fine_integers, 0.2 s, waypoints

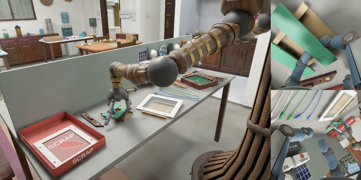R 554 -66 1021, 1 71 -71, 1 71 71, 21, tips 0 -21 179, 146 0 158, 0 20 178, -146 0 158. L 546 582 831, 0 0 -100, -94 -35 0, 36, tips 0 28 178, 133 0 167, 0 -27 178, -135 0 167. Base. Camera -245 1143 1397, 69 -61 -39, -67 -74 -3
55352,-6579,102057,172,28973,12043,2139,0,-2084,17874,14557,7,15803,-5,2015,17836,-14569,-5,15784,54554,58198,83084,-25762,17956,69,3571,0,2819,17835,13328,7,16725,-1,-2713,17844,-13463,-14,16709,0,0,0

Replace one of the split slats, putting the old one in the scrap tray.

55346,-6574,102063,171,28975,12036,2202,0,-2052,17808,14597,7,15781,-6,2051,17853,-14627,-4,15780,54551,58250,84955,-25770,17951,71,2089,0,2598,17685,13028,7,16883,0,-2351,17639,-13724,-14,16473,-2,-17,-2
